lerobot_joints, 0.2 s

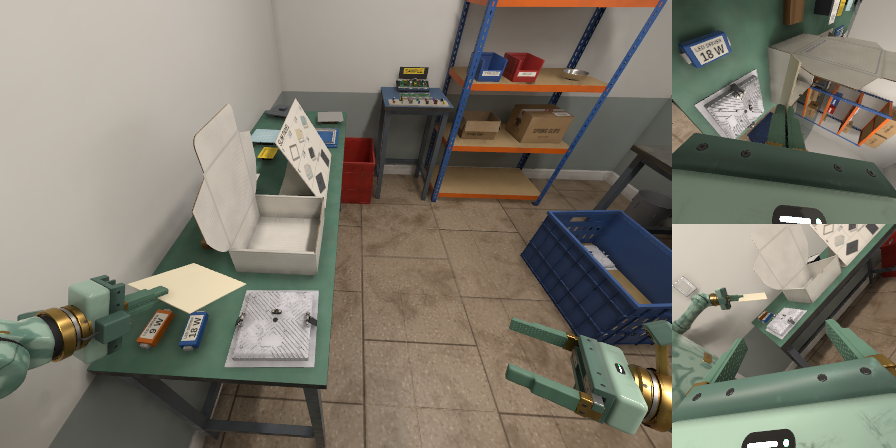R joints -32 40 22 123 -78 66 -77, 320 -264 231, 48 85 -19, 78 -52 -35, 110. L joints -32 51 21 134 63 -45 -76, 395 336 221, 79 -31 -53, 50 -19 85, 1. Torso joints 403. Base. Camera 128 4 647, 74 3 -67, 4 -100 0
{"right_j1.pos": -32.2, "right_j2.pos": 40.0, "right_j3.pos": 22.4, "right_j4.pos": 122.8, "right_j5.pos": -77.8, "right_j6.pos": 65.5, "right_j7.pos": -76.7, "right_grip.pos": 100, "left_j1.pos": -32.4, "left_j2.pos": 51.1, "left_j3.pos": 20.9, "left_j4.pos": 134.5, "left_j5.pos": 63.3, "left_j6.pos": -45.2, "left_j7.pos": -75.7, "left_grip.pos": 1, "t1.pos": 403.4, "forward.pos": 0.0, "left.pos": 0.0, "turn_left.pos": 0.0}

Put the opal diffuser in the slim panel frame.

{"right_j1.pos": -32.2, "right_j2.pos": 40.0, "right_j3.pos": 22.5, "right_j4.pos": 122.4, "right_j5.pos": -77.6, "right_j6.pos": 65.8, "right_j7.pos": -77.1, "right_grip.pos": 100, "left_j1.pos": -32.0, "left_j2.pos": 51.0, "left_j3.pos": 20.7, "left_j4.pos": 134.7, "left_j5.pos": 63.0, "left_j6.pos": -45.5, "left_j7.pos": -75.3, "left_grip.pos": 0, "t1.pos": 403.4, "forward.pos": 5.0, "left.pos": -31.4, "turn_left.pos": 1.4}
